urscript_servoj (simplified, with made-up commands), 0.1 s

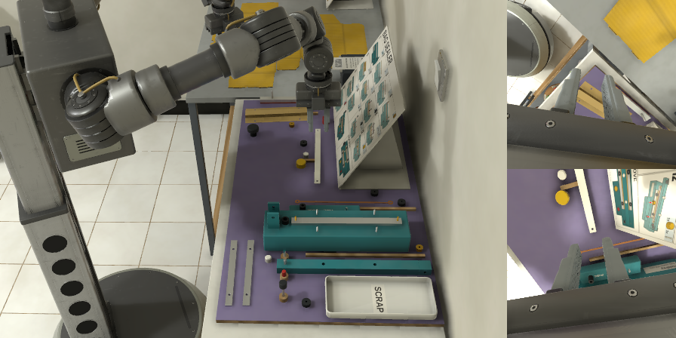R joints 108 7 -127 76 -64 25 93, 607 -143 984, 0 -6 -100, 91 -41 2, 28. L joints -60 143 40 107 -55 14 70, 510 340 985, 0 0 -100, 99 11 0, 28. Torso joints 766. Base. Camera 60 -1338 1973, 22 73 -65, 94 -33 -6
right: servoj([1.8878, 0.1141, -2.2110, 1.3195, -1.1125, 0.4332, 1.6167])
right: rq_move(190)
left: servoj([-1.0399, 2.4898, 0.7062, 1.8717, -0.9603, 0.2492, 1.2287])
left: rq_move(189)
set_torso([0.766])
set_base([0.000, 0.000, 0.0000])

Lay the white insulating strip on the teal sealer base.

right: servoj([1.8571, 0.1073, -2.2157, 1.3024, -1.1004, 0.4151, 1.6146])
left: servoj([-1.0409, 2.4912, 0.7063, 1.8692, -0.9601, 0.2504, 1.2280])
set_base([0.000, 0.000, 0.0002])
